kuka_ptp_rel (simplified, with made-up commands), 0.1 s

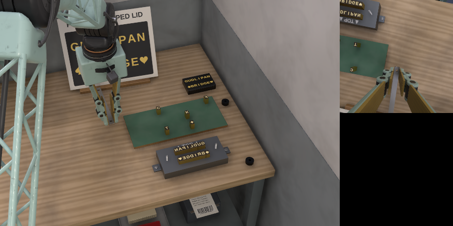R joints -29 38 97 0 45 153, 728 389 76, 0 0 -100, -84 55 0, 16. Torso joints 17. Base. Camera 30 -366 1077, 57 43 -70, 59 -81 -1

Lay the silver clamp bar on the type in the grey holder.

PTP_REL {A1 1.55, A2 -0.17, A3 0.29, A4 -0.12, A5 0.03, A6 -7.28}
GRIP(0.0)
